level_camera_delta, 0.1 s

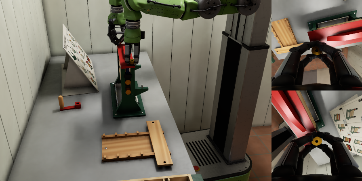R -93 499 1402, 0 100 0, -95 0 30, 0, tips 19 -5 145, 18 6 146, -18 5 145, -18 -8 145. L -20 500 1159, -3 100 2, 12 -1 99, 0, tips 21 1 144, 18 -7 145, -18 -2 143, -18 4 145. Base. Camera 763, -1 49 87, 100 1 0

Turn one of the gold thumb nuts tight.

R500499500500482500512t499489501i500510501m500511501r500491501 L498498501501481501510t499515502i500491501m500486503r500512501 B500500500
